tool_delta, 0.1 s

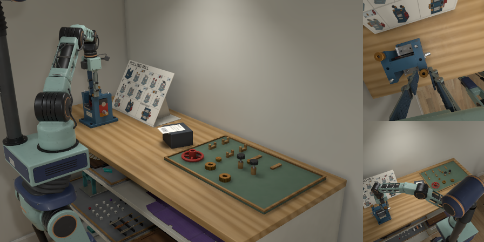R -454 642 2088, 0 100 0, 64 0 -77, 33. Base. Camera 830, 0 36 93, 100 1 0

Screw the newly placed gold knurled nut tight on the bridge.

R500500500500500445500 B500500500
